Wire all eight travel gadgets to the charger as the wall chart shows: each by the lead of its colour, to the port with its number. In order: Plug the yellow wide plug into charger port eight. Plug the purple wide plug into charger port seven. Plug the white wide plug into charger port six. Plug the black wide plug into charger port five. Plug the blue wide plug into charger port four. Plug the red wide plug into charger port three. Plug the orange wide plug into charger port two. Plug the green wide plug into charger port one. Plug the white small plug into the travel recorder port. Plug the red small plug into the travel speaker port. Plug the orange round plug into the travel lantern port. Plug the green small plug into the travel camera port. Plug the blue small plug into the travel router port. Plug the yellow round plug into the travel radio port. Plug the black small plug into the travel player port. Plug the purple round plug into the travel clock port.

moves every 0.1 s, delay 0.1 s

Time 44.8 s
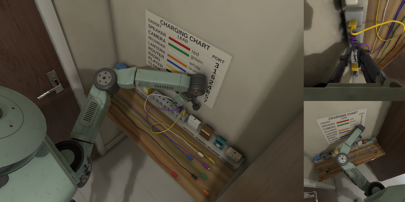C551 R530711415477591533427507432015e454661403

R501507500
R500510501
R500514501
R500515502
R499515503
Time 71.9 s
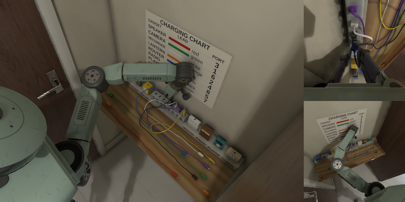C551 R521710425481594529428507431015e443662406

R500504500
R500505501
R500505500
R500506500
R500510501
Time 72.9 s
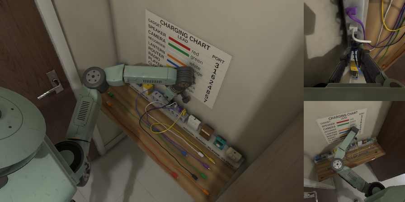C551 R521713425481593531428508431015e443664407

hold
hold
R499509502
R499503501
R499502501
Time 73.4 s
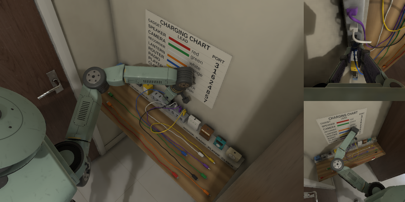C551 R521714425481593531428508431015e443664407

hold
hold
R499502500500500501510
R499502500500500501509
hold
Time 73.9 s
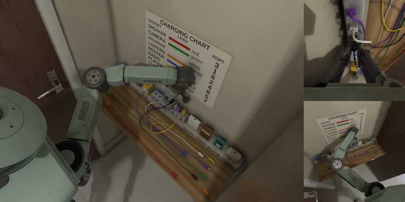C551 R521714425480593530428507431018e443664407

R500500500
R501493498
R502482493500499499500
R499471489498494495500
R493464488494486488500
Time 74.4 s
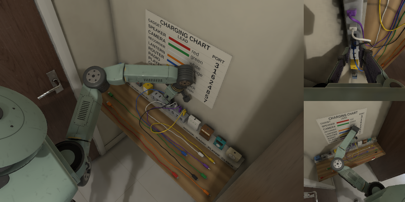C551 R521709423481594529429508430024e443662406

R485465491491478481500
R477469494490471478500
R468478498491467480500
R459487504492463484500
R454494508494460489500
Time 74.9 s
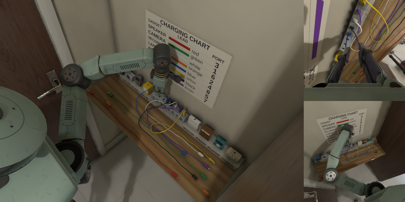C551 R509693419506599512475513404024e423658406

R450499510495458494500
R450501511495459496500
R450502512495459497500
R449502512496458497500
R451501511496459497500e462510487
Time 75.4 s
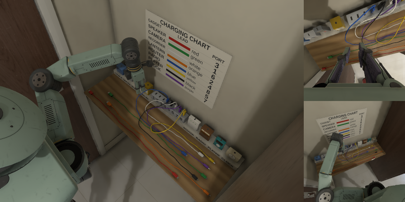C551 R482692425509599510552504415024e395658399

R451503513496459497500e465516489
R448507515496458498500
R447509516496458499490
R450511517496459499500
R451516520495459500500
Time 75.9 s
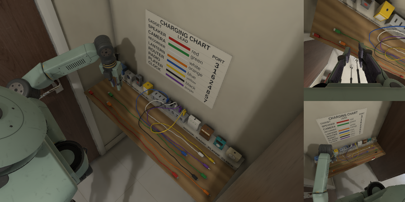C551 R454695432507599509597496477020e374661388

R452519521495459501500
R454521521496460501500
R453525521496459501500
R458532519496463501500
R468540515497471502500
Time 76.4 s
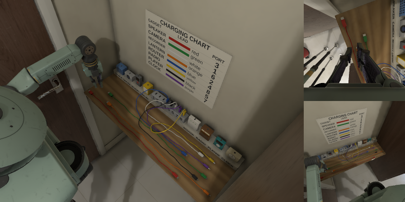C551 R427708443501600503585497553014e364661379

R479541510498482501500
R490534505500492501500
R497522501
R500509500500500500500
R501501500
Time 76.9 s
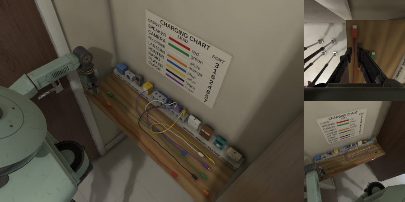C551 R419725446499600500571500571014e361667378

R501500500500500500500
hold
R500504500
R499512499500501500500
R499517499500502500500
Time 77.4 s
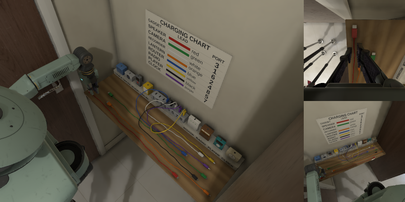C551 R420726446500600500571500571014e361668378

R500516500
R500513500
R500512499
R500509500
R500504500
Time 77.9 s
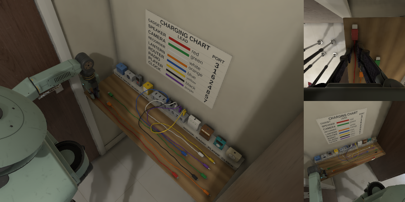C551 R419733446500600500572500570014e359672379

R500501500500501500486
hold
R500499500500500500500
hold
R500500500
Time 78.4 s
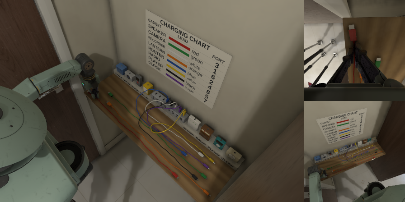C551 R419734446500600500572500569003e359672379

hold
hold
hold
R503498499
R508496497e501502502
